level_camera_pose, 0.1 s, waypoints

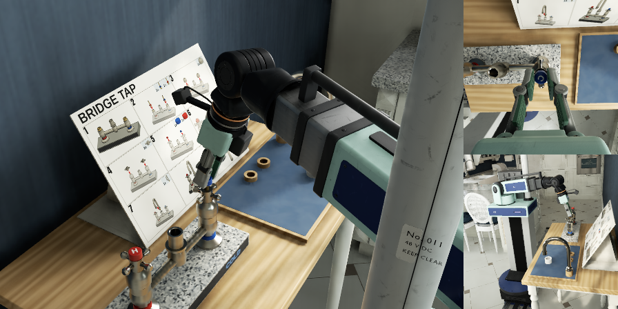R -44 533 742, -28 94 17, 51 0 86, 20. Camera 724, 0 55 83, 100 0 0
R489633435472594517551500586020

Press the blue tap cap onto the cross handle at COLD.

R489635436472594518551499586000
